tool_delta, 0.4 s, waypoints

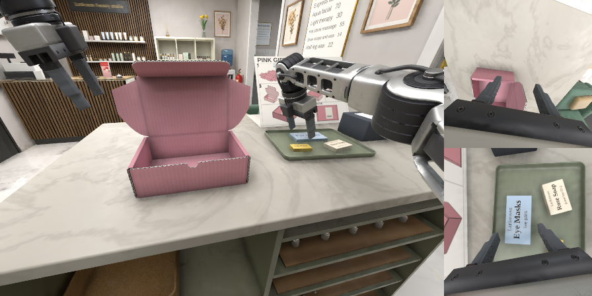R 269 203 540, 39 91 14, 33 0 -94, 79. L -277 61 364, 17 96 21, -20 -18 96, 68. Base. Head -12 27. Camera 1122, 0 45 89, 100 0 0

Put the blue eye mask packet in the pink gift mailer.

R495500518500500500500 L500500500 B500500500
